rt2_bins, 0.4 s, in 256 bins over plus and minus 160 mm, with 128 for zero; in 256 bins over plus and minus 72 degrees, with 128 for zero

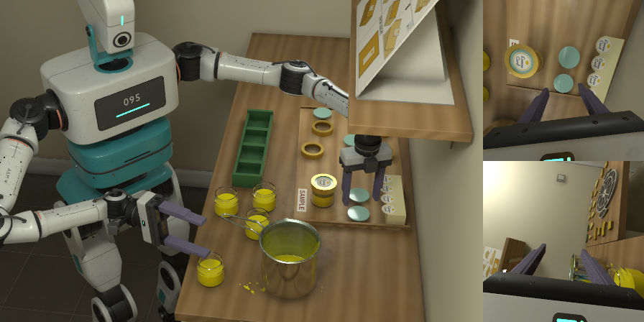R 537 -57 190, 92 38 6, 5 1 -100, 90. L 579 435 77, 0 0 -100, 42 91 0, 75. Base. Camera 1497 -656 1290, -63 47 -61, 61 80 -1

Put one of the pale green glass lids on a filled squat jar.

0 133 137 118 104 122 139 76 128 128 128 128 128 128 105 128 128 128
